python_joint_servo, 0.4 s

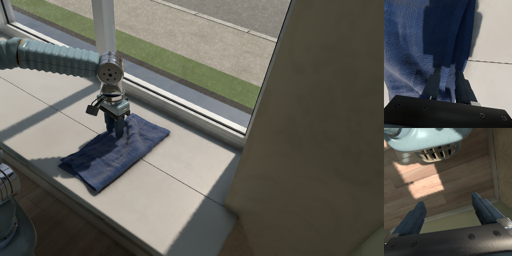R joints -52 26 -3 71 -12 99 50, 377 62 811, 0 0 -100, 0 100 0, 94. L joints 19 -21 -32 101 -24 81 43, 159 561 697, 0 0 -100, -100 -6 0, 32. Torso joints 186. Camera 728 159 1311, -43 63 -65, 76 64 13
right.servo_j([-0.916, 0.448, -0.045, 1.235, -0.204, 1.729, 0.867])
right.gripper.move(0.094)
left.servo_j([0.334, -0.359, -0.562, 1.771, -0.412, 1.405, 0.747])
left.gripper.move(0.032)
torso.move(0.186)

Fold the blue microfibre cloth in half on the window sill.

left.servo_j([0.333, -0.347, -0.568, 1.790, -0.408, 1.379, 0.749])
left.gripper.move(0.018)
